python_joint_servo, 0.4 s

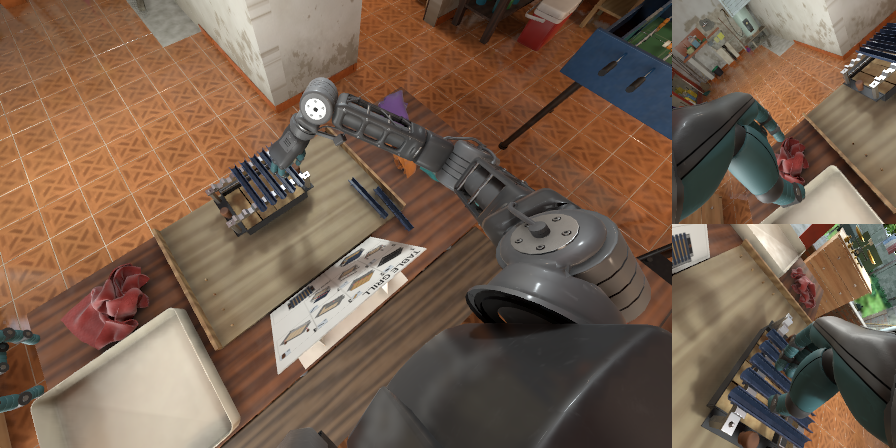R joints 29 46 -25 99 72 -76 -59, 555 -275 1082, 25 -14 -96, 21 97 -9, 32, tips 15 23 125, 24 70 126, 7 70 125, -10 40 65. L joints 33 52 -11 122 62 -93 15, 501 286 1255, 0 0 -100, -93 37 0, 40, tips 15 -9 124, 15 -84 125, 7 -43 74, -10 -40 66. Torso joints 600. Base. Head -50 68. Camera 197 -44 1659, 24 -29 -93, -77 -64 0
right.servo_j([0.509, 0.807, -0.433, 1.735, 1.249, -1.321, -1.025])
right.gripper.move(0.032)
right.move_thumb(0.015, 0.023, 0.125)
right.move_index(0.024, 0.070, 0.126)
right.move_middle(0.007, 0.070, 0.125)
right.move_ring(-0.010, 0.040, 0.065)
left.servo_j([0.571, 0.904, -0.185, 2.125, 1.077, -1.619, 0.259])
left.gripper.move(0.040)
left.move_thumb(0.015, -0.009, 0.124)
left.move_index(0.015, -0.084, 0.125)
left.move_middle(0.007, -0.043, 0.074)
left.move_ring(-0.010, -0.040, 0.066)
torso.move(0.600)
base.move(0.000, 0.000, 0.000)
head.move(-0.874, 1.187)

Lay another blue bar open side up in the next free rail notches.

right.servo_j([0.186, 1.063, -0.206, 1.908, 1.433, -1.234, -1.090])
right.move_index(0.024, 0.070, 0.125)
right.move_ring(-0.010, 0.040, 0.066)
left.servo_j([0.572, 0.904, -0.187, 2.126, 1.076, -1.620, 0.259])
left.move_index(0.014, -0.084, 0.125)
left.move_middle(0.006, -0.044, 0.074)
left.move_ring(-0.010, -0.041, 0.065)
